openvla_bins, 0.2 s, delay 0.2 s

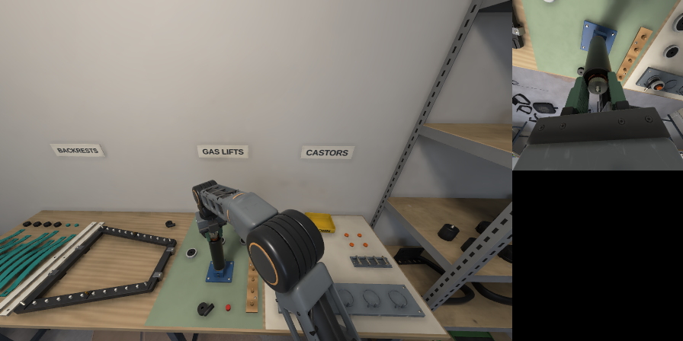R -158 236 638, 0 87 49, 91 -21 37, 33. Base. Camera 766, 0 -87 -49

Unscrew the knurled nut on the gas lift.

129 128 128 127 203 170 90 128 128 128
